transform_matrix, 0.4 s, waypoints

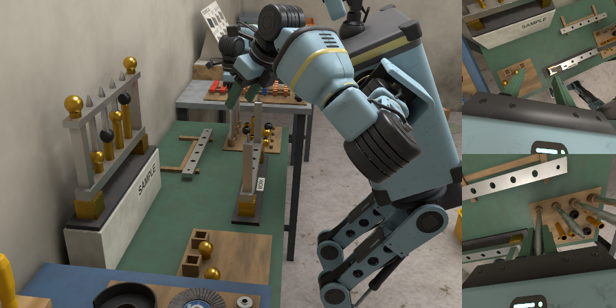R 488 -256 180, 0 0 -100, 2 -100 0, 16. L 381 339 396, 41 -29 -86, -57 -82 1, 56. Base. Camera 264 1279 718, 13 -89 -44, -99 -15 0
right matrix: 1.000 0.016 -0.001 0.488 0.016 -1.000 -0.003 -0.256 -0.001 0.003 -1.000 0.180; gripper: 0.016
left matrix: 0.712 -0.569 0.411 0.381 -0.490 -0.822 -0.290 0.339 0.503 0.005 -0.864 0.396; gripper: 0.056
base: 0.000 0.000 0.000

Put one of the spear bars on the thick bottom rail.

right matrix: 1.000 0.015 -0.001 0.484 0.015 -1.000 -0.001 -0.210 -0.001 0.001 -1.000 0.222; gripper: 0.001
left matrix: 0.712 -0.569 0.411 0.381 -0.491 -0.822 -0.288 0.339 0.502 0.004 -0.865 0.396
